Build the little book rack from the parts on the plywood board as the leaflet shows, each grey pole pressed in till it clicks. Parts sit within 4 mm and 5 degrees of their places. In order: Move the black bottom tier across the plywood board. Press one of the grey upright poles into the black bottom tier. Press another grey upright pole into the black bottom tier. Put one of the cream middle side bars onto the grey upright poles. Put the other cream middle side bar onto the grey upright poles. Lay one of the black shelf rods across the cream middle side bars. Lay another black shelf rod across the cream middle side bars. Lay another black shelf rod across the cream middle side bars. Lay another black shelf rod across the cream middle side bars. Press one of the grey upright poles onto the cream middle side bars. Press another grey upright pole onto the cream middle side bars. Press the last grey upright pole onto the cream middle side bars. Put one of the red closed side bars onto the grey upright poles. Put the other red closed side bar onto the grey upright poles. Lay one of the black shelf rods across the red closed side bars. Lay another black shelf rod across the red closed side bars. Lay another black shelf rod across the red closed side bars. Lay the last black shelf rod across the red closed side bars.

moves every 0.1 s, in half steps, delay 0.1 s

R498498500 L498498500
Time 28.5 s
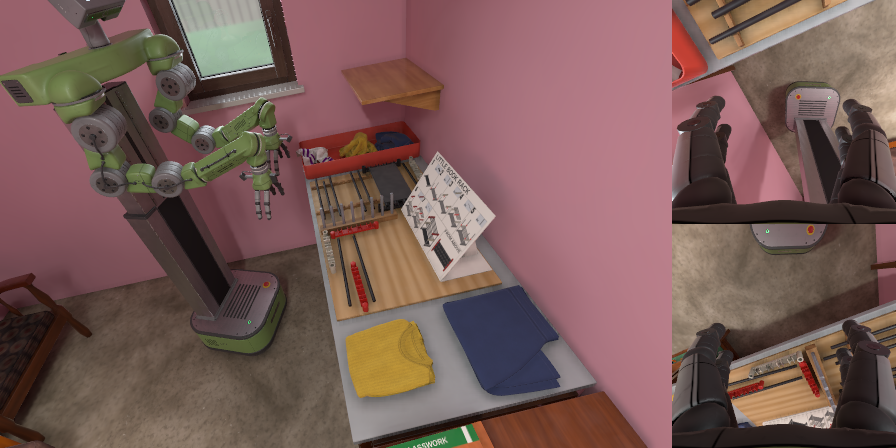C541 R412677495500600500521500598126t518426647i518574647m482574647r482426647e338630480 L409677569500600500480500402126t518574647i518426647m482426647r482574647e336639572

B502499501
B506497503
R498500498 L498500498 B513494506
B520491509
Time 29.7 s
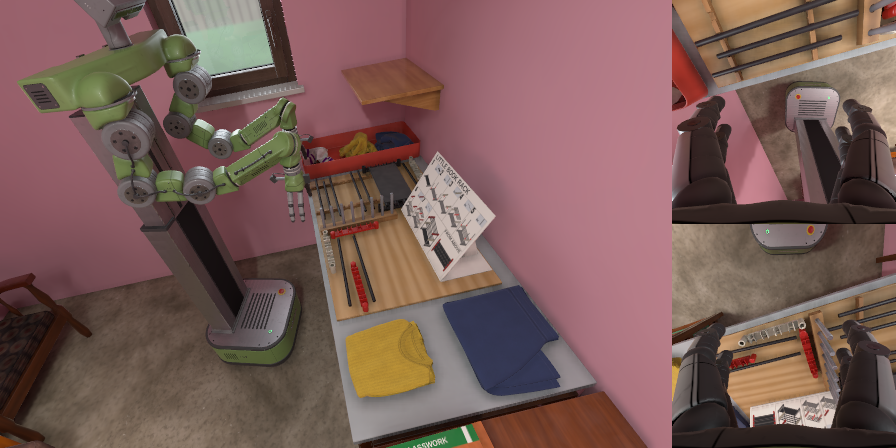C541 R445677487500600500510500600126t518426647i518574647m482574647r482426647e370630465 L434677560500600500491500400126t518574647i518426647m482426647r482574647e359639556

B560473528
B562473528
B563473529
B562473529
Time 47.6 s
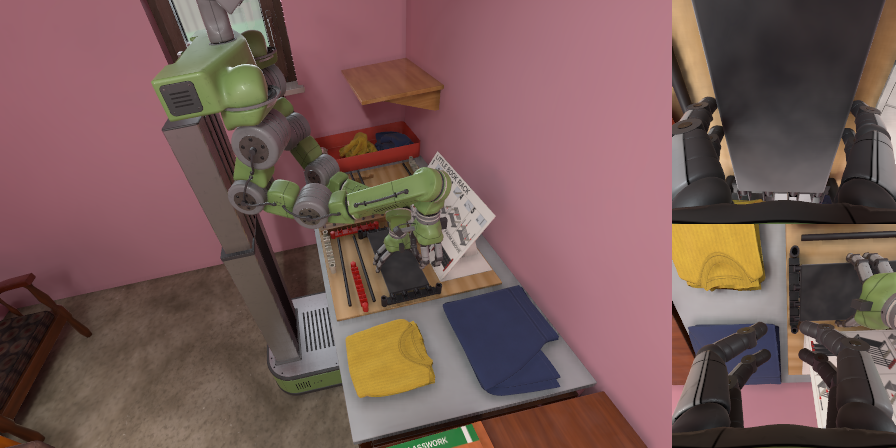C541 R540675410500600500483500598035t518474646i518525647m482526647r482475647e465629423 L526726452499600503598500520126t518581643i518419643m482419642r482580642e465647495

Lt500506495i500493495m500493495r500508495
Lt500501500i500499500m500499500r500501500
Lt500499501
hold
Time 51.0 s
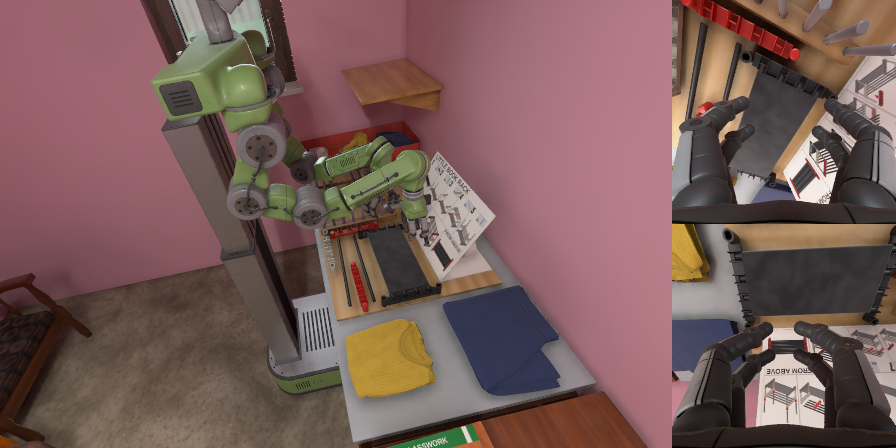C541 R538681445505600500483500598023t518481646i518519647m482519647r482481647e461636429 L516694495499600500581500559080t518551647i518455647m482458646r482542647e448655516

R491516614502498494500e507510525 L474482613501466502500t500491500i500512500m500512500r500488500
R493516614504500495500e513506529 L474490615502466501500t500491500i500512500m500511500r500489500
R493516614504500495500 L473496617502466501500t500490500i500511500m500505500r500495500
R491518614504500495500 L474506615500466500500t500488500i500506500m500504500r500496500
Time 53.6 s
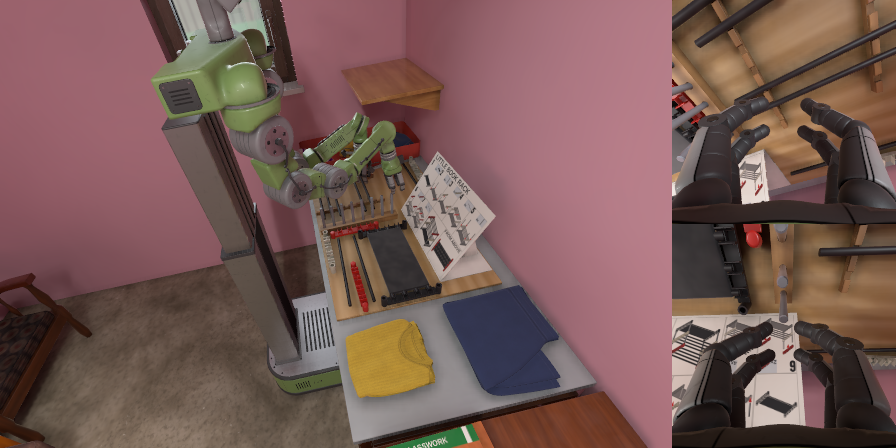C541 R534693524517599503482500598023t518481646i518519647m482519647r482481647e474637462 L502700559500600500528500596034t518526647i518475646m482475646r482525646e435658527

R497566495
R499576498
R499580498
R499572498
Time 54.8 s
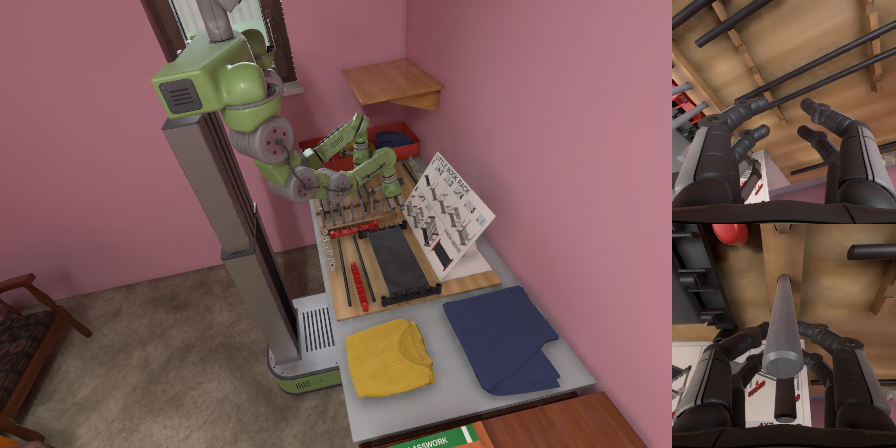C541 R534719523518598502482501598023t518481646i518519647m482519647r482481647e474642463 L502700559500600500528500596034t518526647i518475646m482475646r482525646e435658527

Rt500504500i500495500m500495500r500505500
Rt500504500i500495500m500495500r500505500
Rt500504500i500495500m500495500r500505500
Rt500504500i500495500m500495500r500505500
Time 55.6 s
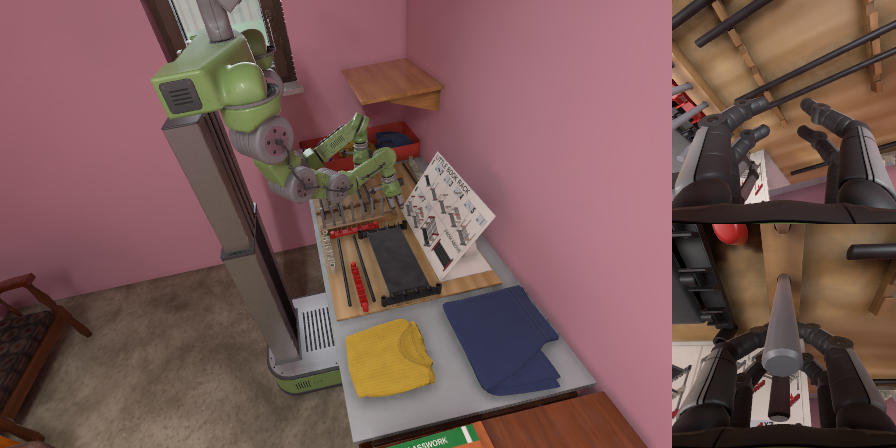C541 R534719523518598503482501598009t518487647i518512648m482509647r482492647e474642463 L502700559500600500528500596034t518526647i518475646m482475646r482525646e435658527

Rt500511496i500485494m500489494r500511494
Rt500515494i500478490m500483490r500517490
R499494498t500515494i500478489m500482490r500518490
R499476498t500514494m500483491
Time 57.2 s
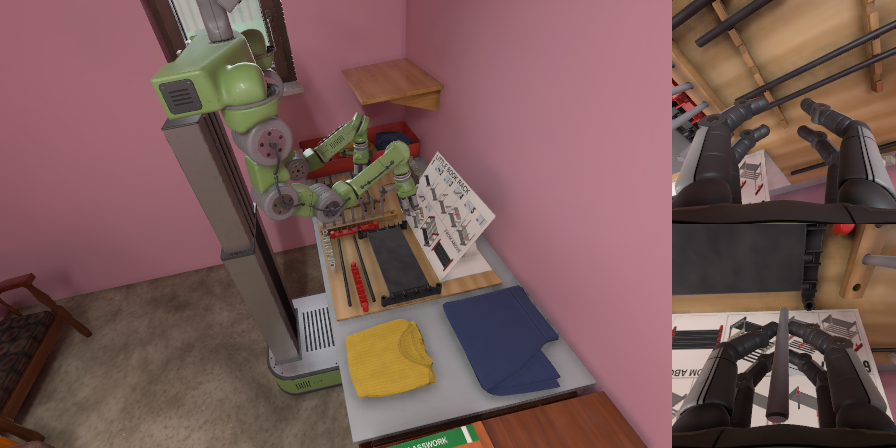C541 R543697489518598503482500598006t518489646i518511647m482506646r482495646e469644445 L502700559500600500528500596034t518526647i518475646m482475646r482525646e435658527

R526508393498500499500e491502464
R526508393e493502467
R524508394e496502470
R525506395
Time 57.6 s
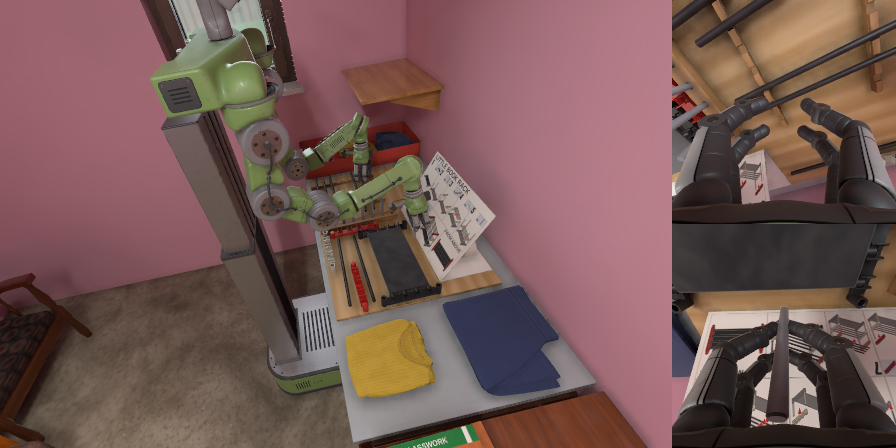C541 R549699467517598503482500598006t518489646i518511647m482506646r482495646e467645437 L502700559500600500528500596034t518526647i518475646m482475646r482525646e435657527

R525508395
R525508395
R525508395
R525508395
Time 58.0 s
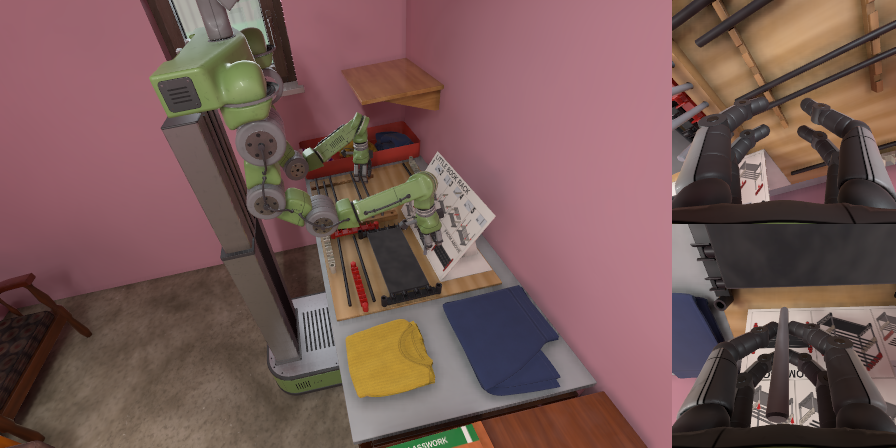C541 R555700445518598503482500598006t518489646i518511647m482506646r482495646e467645431 L502700559500600500528500596034t518526647i518475646m482475646r482525646e434657527

R522508400
R519512412
R516518428498498499500
R511524453
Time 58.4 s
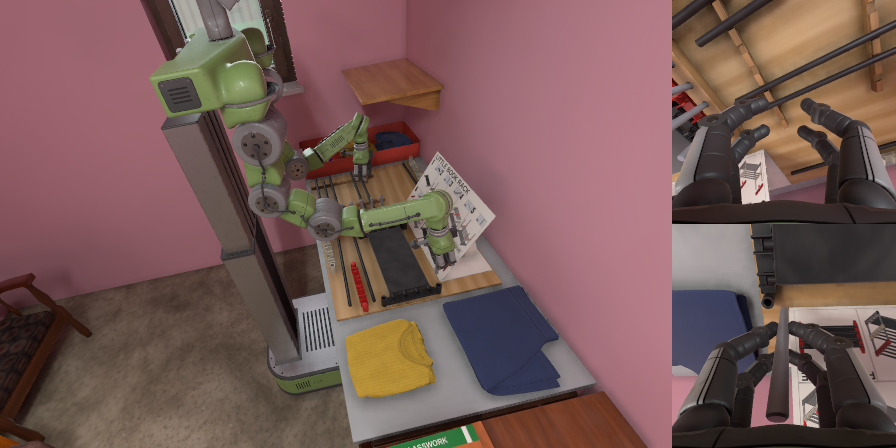C541 R560703425517598503481500598006t518489646i518511647m482506646r482495646e471645426 L502700559500600500528500596034t518526647i518475646m482475646r482525646e434657527

R505528476
R500518492
hold
hold
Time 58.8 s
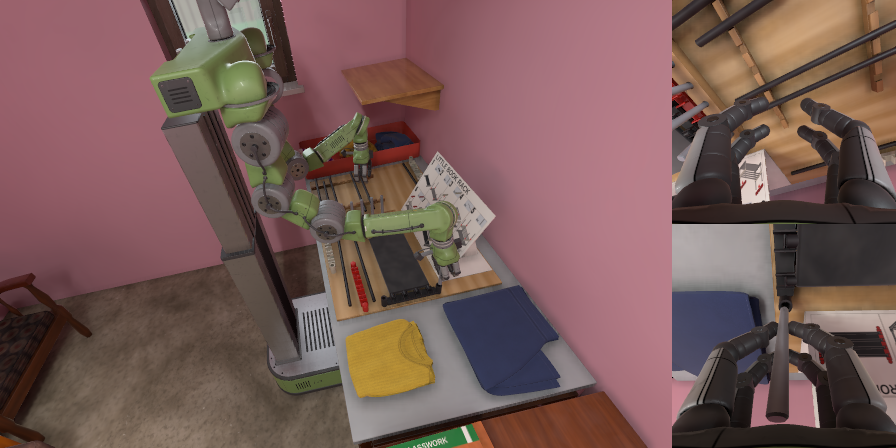C541 R561708420517598503481501598006t518489646i518511647m482506646r482495646e473646424 L502700558500600500528500596034t518526647i518475646m482475646r482525646e434657527

hold
hold
R498500499
R498500501
hold
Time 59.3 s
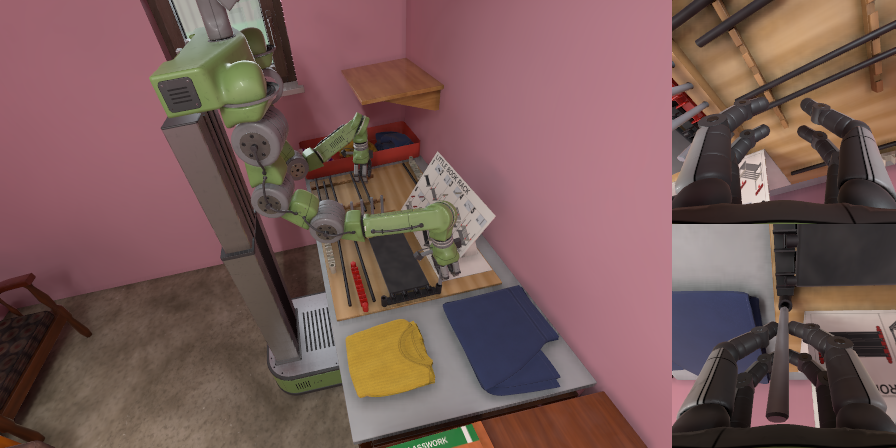C541 R561708420518598503481501598006t518489646i518511647m482506646r482495646e473646424 L502700559500600500528500596034t518526647i518475646m482475646r482525646e434657527

hold
hold
R497506503498502501500
R496516505496502501500
R496520505496500501500
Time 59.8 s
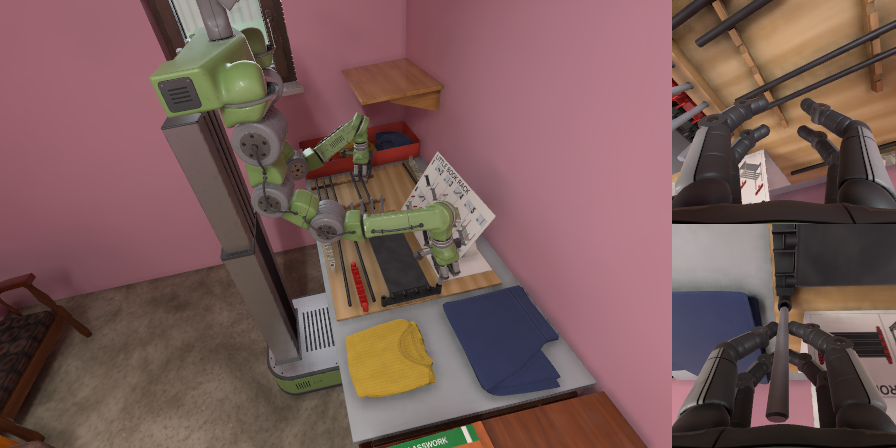C541 R561708420518598502481501598006t518489646i518511647m482506646r482495646e473646424 L502700559500600500528500596034t518526647i518475646m482475646r482525646e434657527

R498516501
R498514499
R498516499
hold
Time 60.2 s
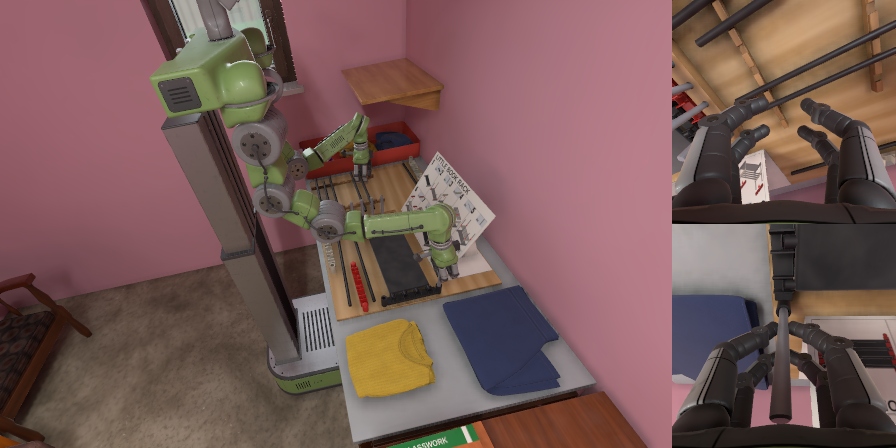C541 R561712421517599500481503598006t518489646i518511647m482506646r482495646e473647425 L502700559500600500528500596034t518526647i518475646m482475646r482525646e434657527

R498502501
hold
hold
R498502499t500511496i500484493m500487494r500513494
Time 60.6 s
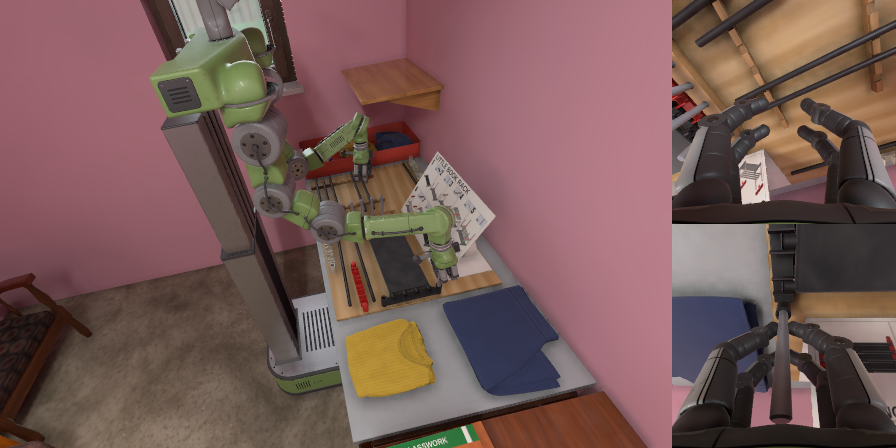C541 R561714421517599500481503598006t518489646i518511647m482506646r482495646e473647425 L502700558500600500528500596034t518526647i518475646m482475646r482525646e434657527

Rt500504499i500494498m500495498r500505498
R498504499t500499500i500501500m500501500r500499500
R498508501t500499500m500501500r500499500
R498512499t500498500i500502500m500502500r500498500
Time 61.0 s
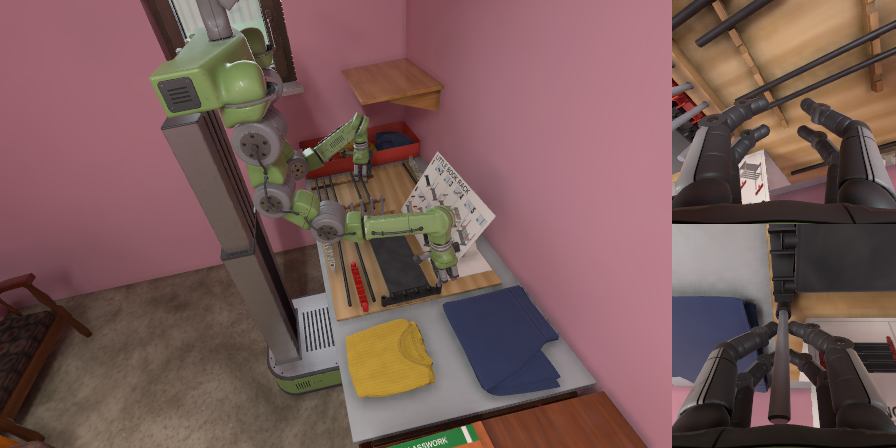C541 R561714421517599500481503598008t518488647i518512647m482507646r482494646e473647425 L502700559500600500528500596034t518526647i518475646m482475646r482525646e434657527

R498514499t500498500i500502500m500502500r500498500
R498514499t500494500i500505500m500507500r500493500
R498514499t500494500i500507500m500510500r500489500
R496520499t500496499
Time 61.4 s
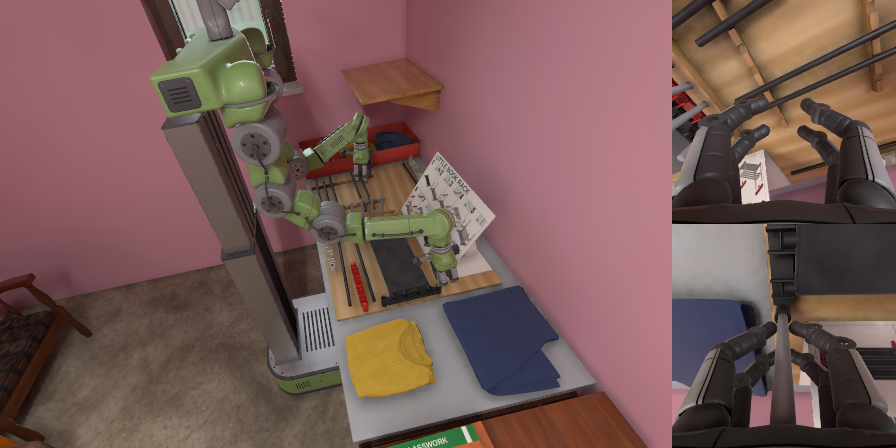C541 R561716421517599500481503598014t518484647i518514647m482510646r482491646e473647425 L502700559500600500528500596034t518526647i518475646m482475646r482525646e434657527

R496526499t500499500i500503500m500506501
R496532499
R494536498r500498500
R492538500m500501500
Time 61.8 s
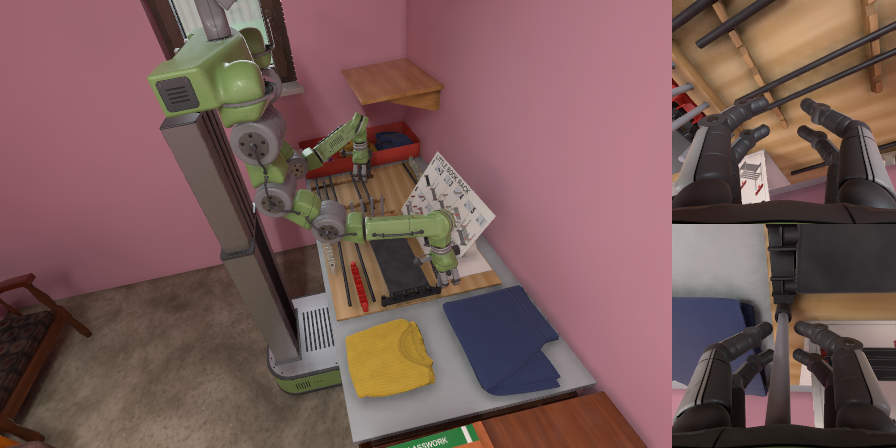C541 R561717421517599500481503598023t518480647i518519647m482519647r482482646e475647425 L502700559500600500528500596034t518526647i518475646m482475646r482525646e435657527

hold
hold
hold
R494490498 L510494480499500498500t500495500i500505500m500504500r500496500
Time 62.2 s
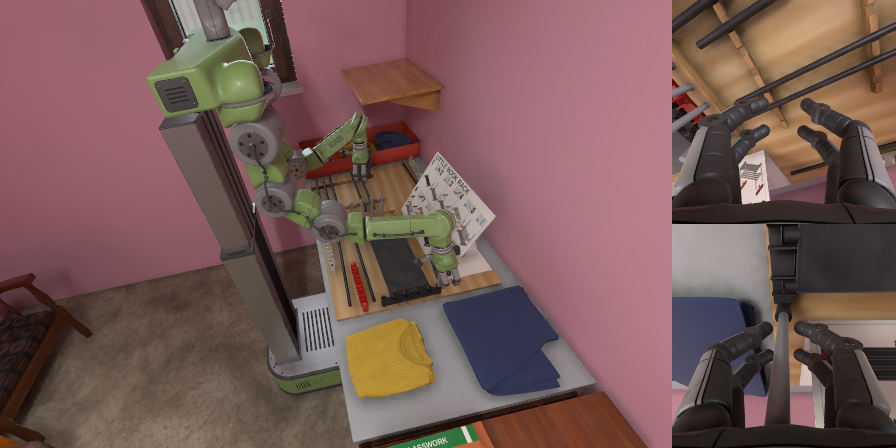C541 R561717421517599500481503598023t518480647i518519647m482519647r482480646e475647425 L501700559500600500528500596034t518526647i518475646m482475646r482525646e435657527

R498444499 L517486461498502493500
R507402498 L529480442497504489500t500495500m500504500r500496500
R501390498 L533476428496504486500t500497499i500504499m500504499r500496499
R494388498 L535474421495504488500t500488496i500516495m500516495r500484495
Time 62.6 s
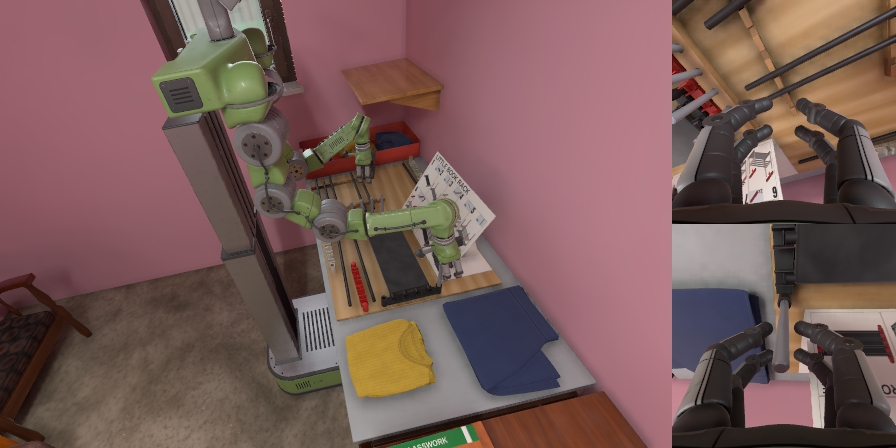C541 R562707421516599500481503598023t518480647i518519647m482519647r482480646e474646425 L506698552504600499529500596025t518521647i518479646m482479646r482522646e434657526

R491392493500498500500 L538474417496504491500t500497499i500503499m500503499r500497499
R480402476499490502500 L543476414496504491500t500491497i500513495m500512496r500488496
R467416453499482502500 L544480417496502491500t500506502i500492503m500493503r500507503
R455434431501474504500 L540488426496502493500
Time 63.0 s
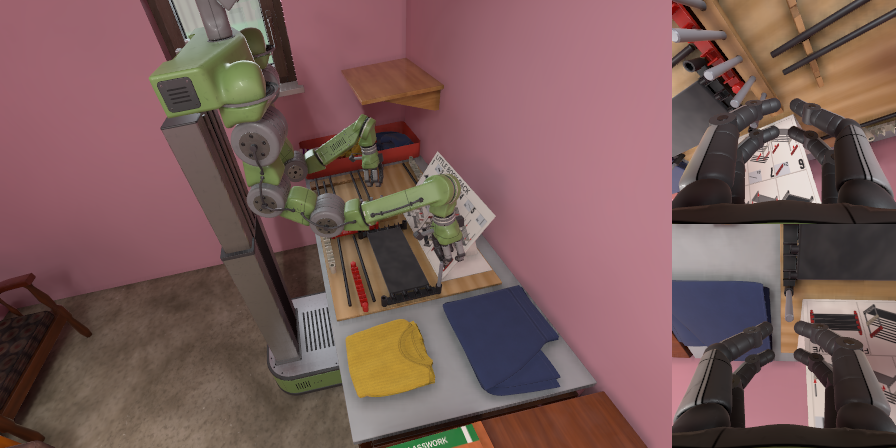C541 R559684418517599501477503597023t518480647i518519647m482519647r482480646e474640424 L515692532512599496532500595005t518512644i518490643m482489643r482511643e436657525

R444446420501470504500 L532494436497502495500
R437454414499468504500 L522504452497502495500
R436460411499466504500 L513510468
R436464411496464505500 L504510487
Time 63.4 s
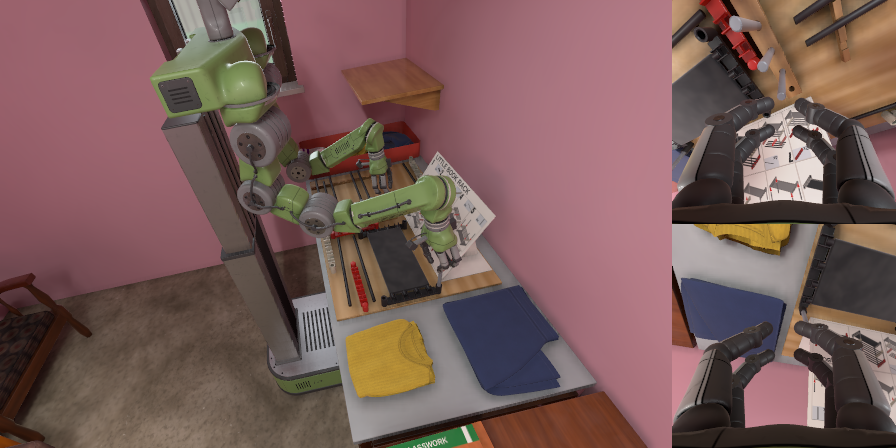C541 R548673401514599504456503590023t518480647i518519647m482519647r482480646e469635420 L522692520516599495533500594022t518519646i518481647m482481647r482519647e440657524

R434468411496464505500e478454481 Le506510500
R434474411496466505500e483464479
R434476411498466506500e490478476 L499498502
R436476409496466505500e495486474
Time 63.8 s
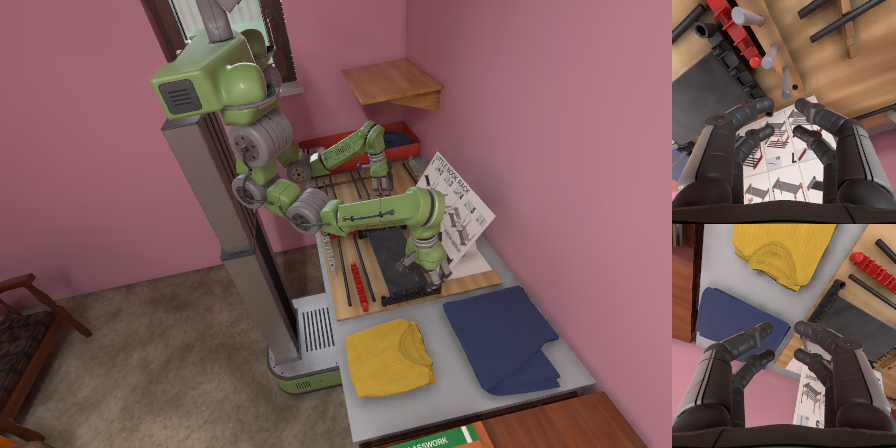C541 R535667383510599506435502576023t518480647i518519647m482519647r482480646e464628416 L523693519516599494534500594022t518519646i518481647m482481647r482519647e441659523

R434478409497464503500e496482472 Le500498500
R434478409497464503500e496482470
R434480411497466503500e499480466 Le500500500
R434480411495466505500e500478465 Le500502500
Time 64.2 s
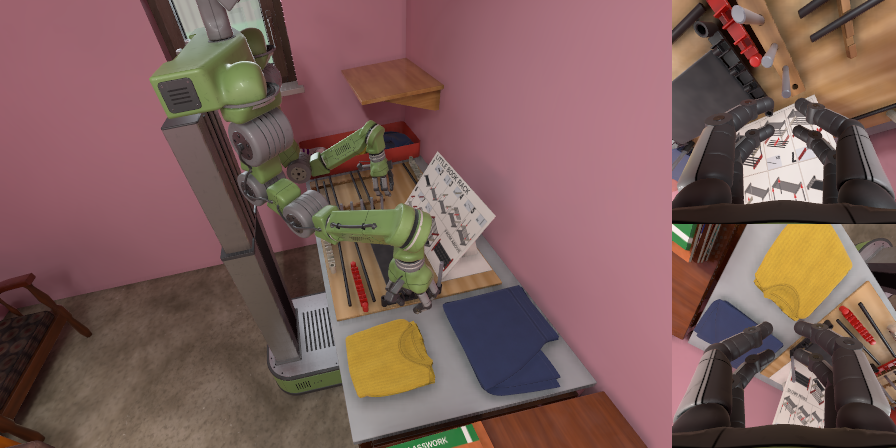C541 R522663364507600507418502558023t518480647i518519647m482519647r482480646e463625410 L523693519516599494534500594022t518519646i518481647m482481647r482519647e440658523

R433480413495464505500e498482462
R435476413495464503500
R433474413495464503500
R433470415495466503500e495472457
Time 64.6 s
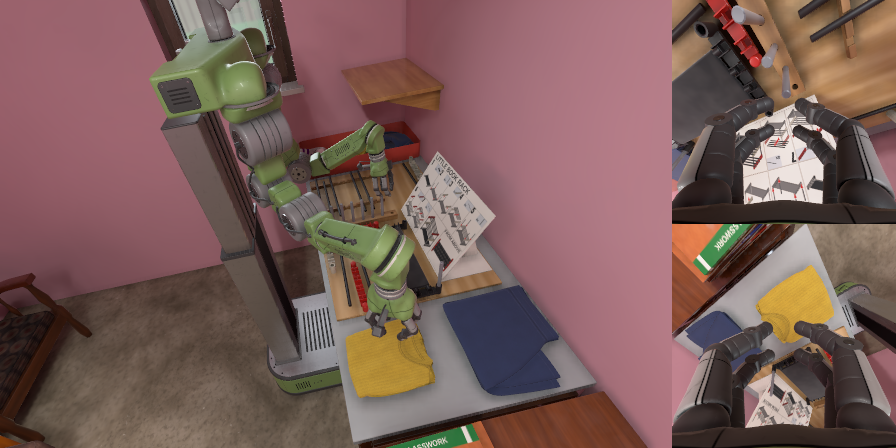C541 R509659345503600506406501535023t518480647i518519647m482519647r482480646e463620402 L523693519516599494534500594022t518519646i518481647m482481647r482519647e441658523

R432466418496466501500e494468457 Le502502501
R431462422496466501500e492468456
R430456424494468500500e490464456 Le500500500
R431454427495468503500e490460454 Le500502500
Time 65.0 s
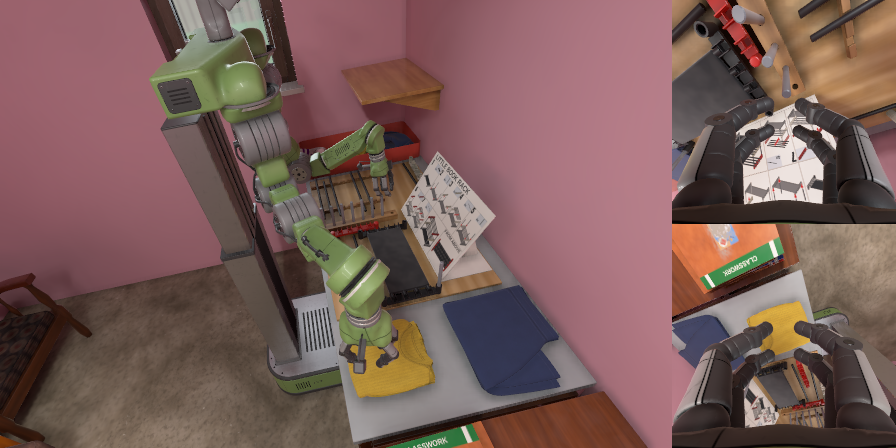C541 R496653330501600504401501514023t518480647i518519647m482519647r482480646e461613392 L523693519516599494534500594022t518519646i518481647m482481647r482519647e441658523

R433452429495470503500
R439454437496472501500
R447460446496476499500
R458468459496482501500
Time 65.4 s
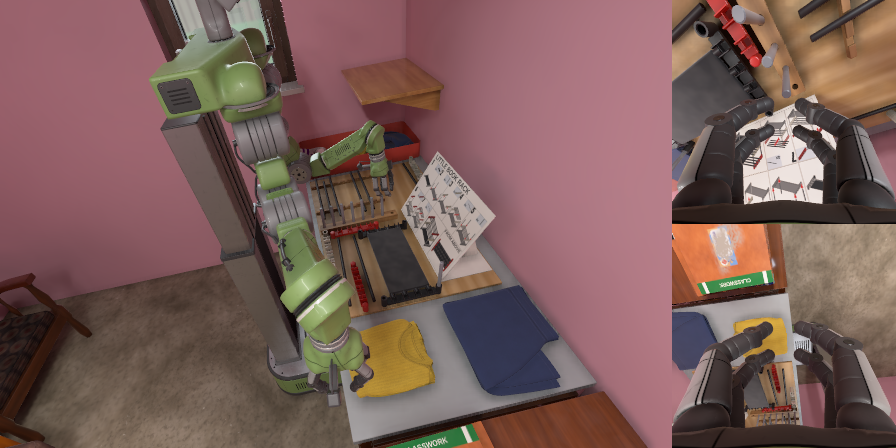C541 R483644314500600502400500493023t518480647i518519647m482519647r482480646e459604383 L523693519516599494534500594022t518519646i518481647m482481647r482519647e441659524

R469474470496486501500
R481486486
hold
hold
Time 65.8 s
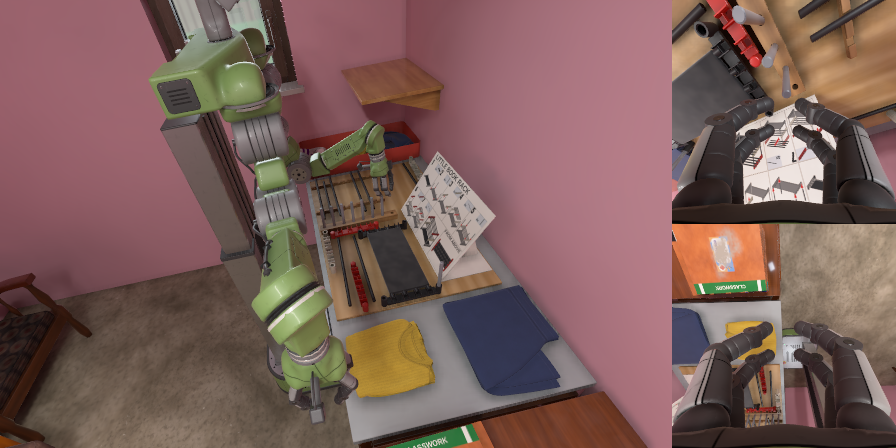C541 R476639307500600500402500482023t518480647i518519647m482519647r482480646e457599378 L523693519516599494534500594022t518519646i518481647m482481647r482519647e441659524

hold
hold
hold
L497500503
R497498503
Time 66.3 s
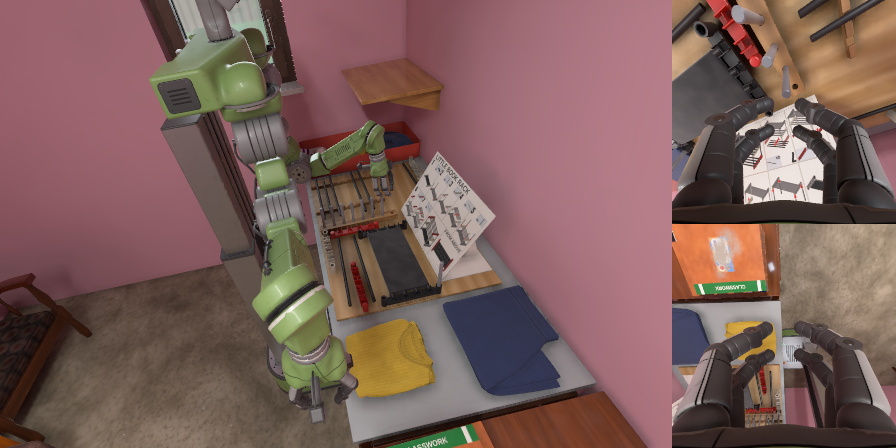C541 R477639307500600500402500483023t518480647i518519647m482519647r482480646e457600378 L523693519516599494534500594022t518519646i518481647m482481647r482519647e441659523

hold
hold
hold
L497520503
L496542505
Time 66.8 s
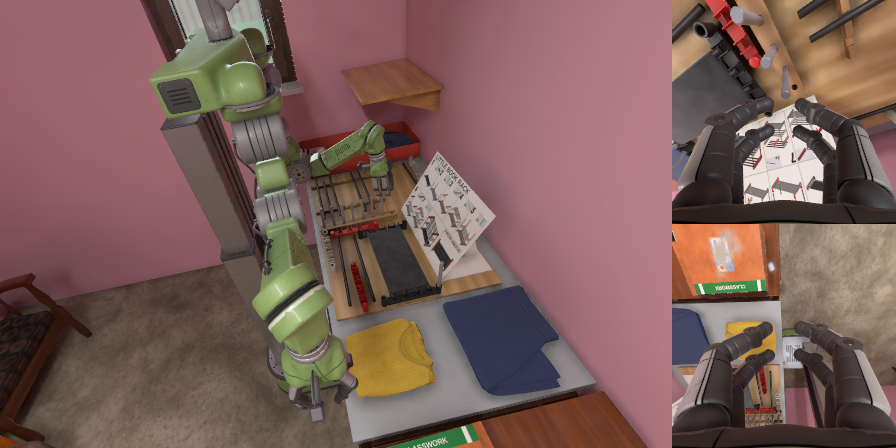C541 R477639308500600500402500483023t518480647i518519647m482519647r482480646e457600379 L523693519516599494534500594022t518519646i518481647m482481647r482519647e441659524

L496566505
L497578503
L498582501499498498500
L498574501
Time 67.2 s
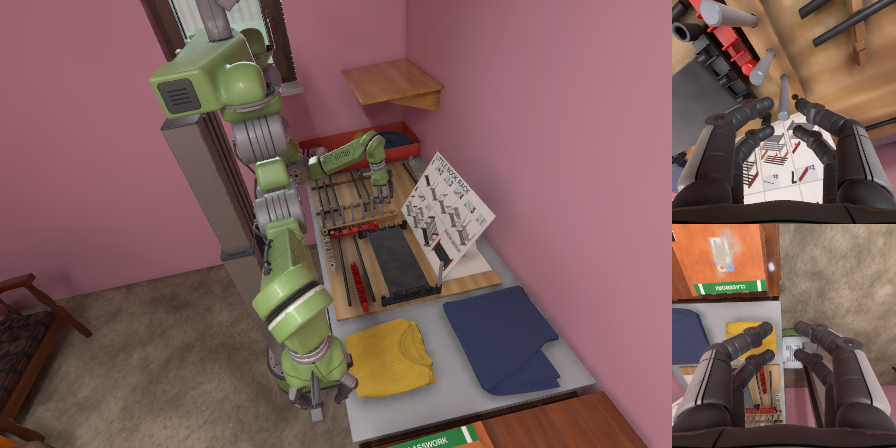C541 R476639307500600500402500483023t518480647i518519647m482519647r482480646e457600378 L523703520516599494534500594022t518519646i518481647m482481647r482519647e438660524

L498558501
L499538502
L499520502
L498506501
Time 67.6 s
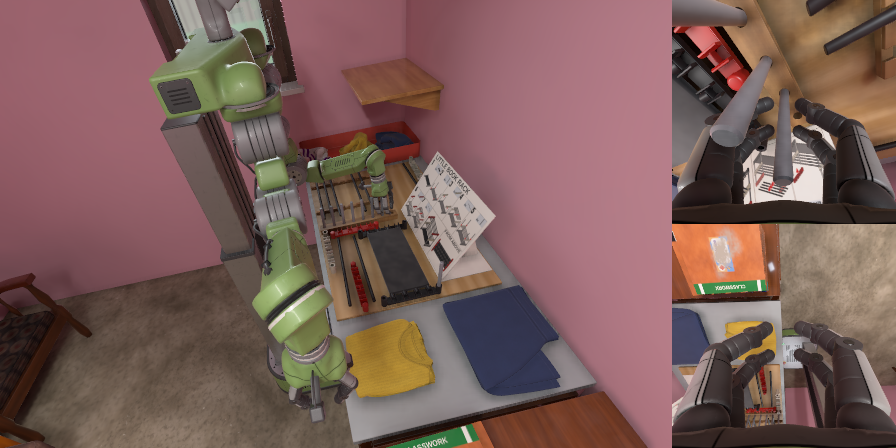C541 R477639308500600500402500483023t518480647i518519647m482519647r482480646e457600378 L523718520516598494533500594022t518519646i518481647m482481647r482519647e435661524

hold
hold
Lt500498500i500503500m500503500r500497500
Lt500496500i500505500m500505500r500495500
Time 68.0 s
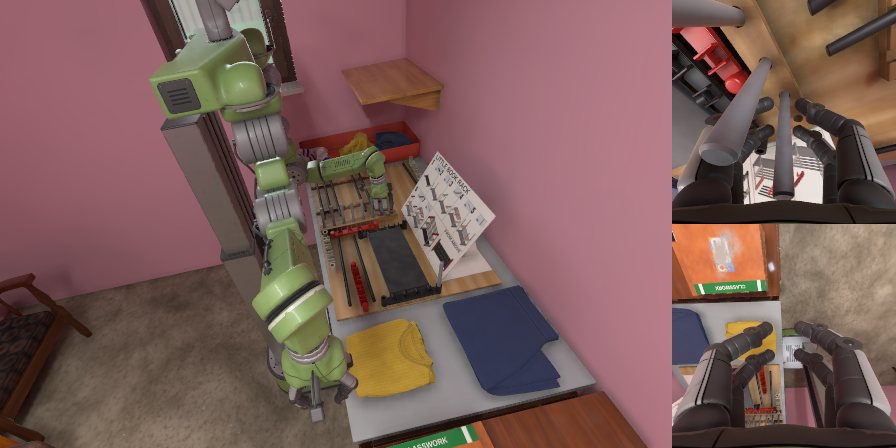C541 R476639307500600500402500483023t518480647i518519647m482519647r482480646e457600378 L523719520517598494533500594022t518519646i518481647m482481647r482519647e435661524

Lt500496500i500505500
Lt500496500i500506500m500505500r500495500
Lt500496500i500506500m500505500r500495500
Lt500496500i500506500m500505500r500495500
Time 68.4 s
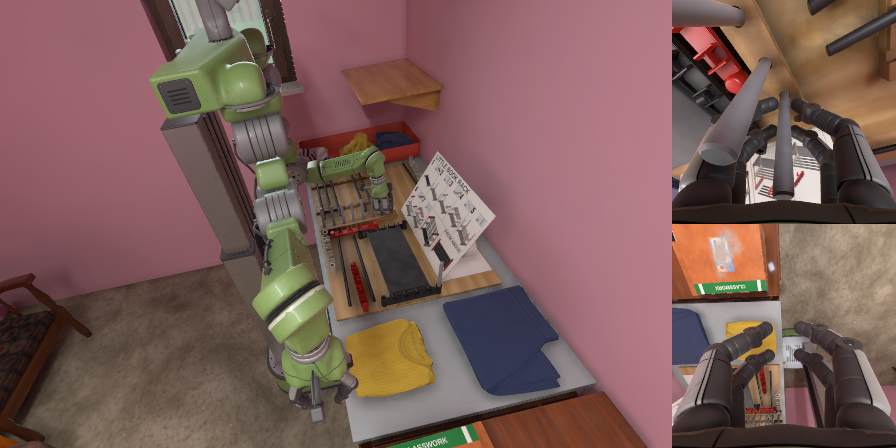C541 R477639307500600500402500483023t518480647i518519647m482519647r482480646e457600378 L523719520517598494533500594013t518515646i518486647m482486647r482514647e435661524

Lt500501500i500501499m500505500r500495500
Lt500501500m500505500r500495500
Li500500499m500505500r500495500
Lt500497499i500505499m500503499r500497499
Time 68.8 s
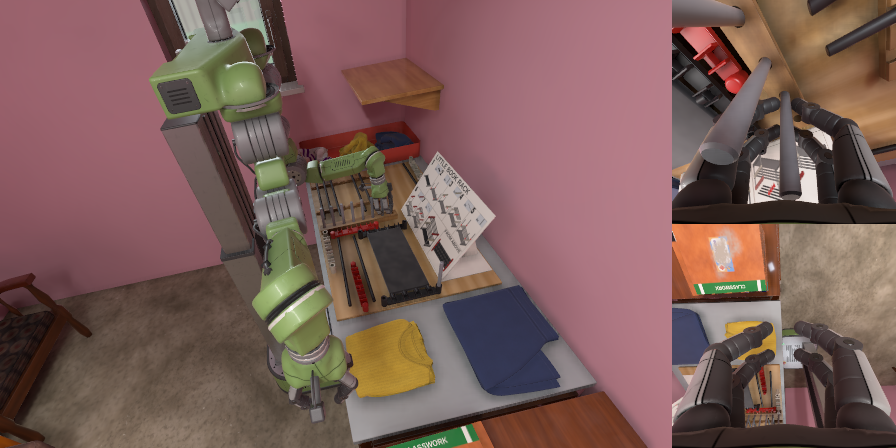C541 R476639307500600500402500483023t518480647i518519647m482519647r482480646e457600378 L523719520517598494533500594010t518515647i518488647m482492647r482508647e435661524

Lt500492497i500512496m500509495r500491495
Lt500487495i500519492m500516491r500484491
L498496501t500486494i500520490m500518490r500482490
L498476501t500486494
